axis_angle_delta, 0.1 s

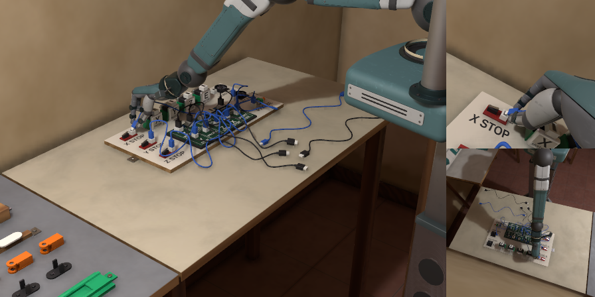R 739 319 50, 18 31 -93, 97 11 22, 1, tips 15 35 125, 16 57 127, 7 45 64. Base. Camera -655 1175 867, 67 -56 -49, -64 -76 -1

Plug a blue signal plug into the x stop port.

position: 0.0 0.2 -0.2; rotation: 0.17 -0.45 0.88 0.1; gripper: 0.0; thumb: 0.2 1.8 -0.6; index: 0.3 -1.9 -0.7; middle: 0.0 0.0 -0.1
base: 0.0 0.0 0.0
